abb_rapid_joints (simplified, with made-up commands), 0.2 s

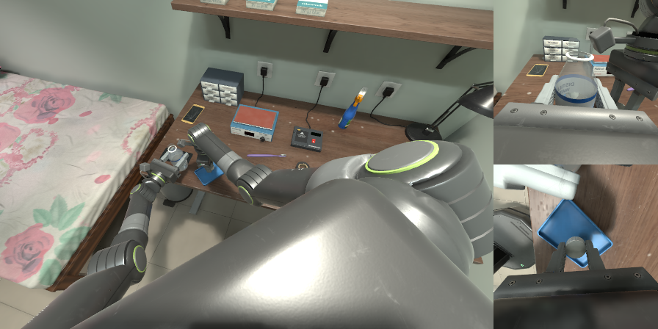R joints 36 -7 52 -3 -86 -44, 582 -112 56, 0 0 -100, 84 -55 0, 32. L joints 32 -4 32 111 -49 55, 652 -20 130, 58 -81 -5, -81 -58 0, 56. Torso joints 810. Camera 117 -34 776, 46 -26 -85, -49 -87 0
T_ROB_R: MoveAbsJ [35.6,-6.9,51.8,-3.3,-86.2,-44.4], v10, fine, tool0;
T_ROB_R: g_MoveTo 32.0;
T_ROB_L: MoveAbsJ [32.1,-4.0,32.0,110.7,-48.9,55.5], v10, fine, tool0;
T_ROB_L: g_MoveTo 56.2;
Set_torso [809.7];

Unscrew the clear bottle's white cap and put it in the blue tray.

T_ROB_R: MoveAbsJ [35.6,-6.8,52.0,-3.1,-86.4,-44.5], v10, fine, tool0;
T_ROB_R: g_MoveTo 22.4;
T_ROB_L: MoveAbsJ [32.0,-4.0,32.1,110.6,-48.9,55.6], v10, fine, tool0;
T_ROB_L: g_MoveTo 53.1;
